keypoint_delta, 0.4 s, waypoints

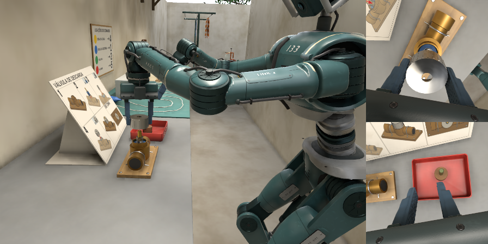R -87 227 1047, -49 87 -4, -6 1 100, 33. L -129 259 808, 0 100 -1, 97 1 24, 57. Base. Camera 1203, 1 31 95, 100 -3 0

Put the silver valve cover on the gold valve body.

R501498510501501503503501503 L499504503491500499511500499 B500500500
